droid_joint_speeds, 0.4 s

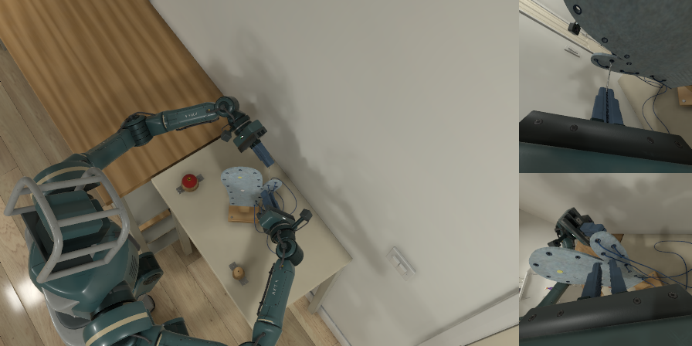R joints 90 41 -94 88 -27 35 -21, 555 -22 244, 18 93 -32, 62 -36 -70, 15. L joints 61 29 -39 72 -70 65 -127, 608 74 246, 21 -93 -29, -37 20 -91, 1. Torso joints 403. Base. Camera 205 -553 1754, 22 36 -91, 89 -45 3

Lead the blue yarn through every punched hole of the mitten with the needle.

[-0.12, 0.01, 0.01, 0.11, -0.02, -0.13, -0.07, 0.86, -0.10, 0.06, 0.04, 0.00, 0.05, 0.05, -0.12, 1.00, 0.000, 0.000, 0.000, 0.000]
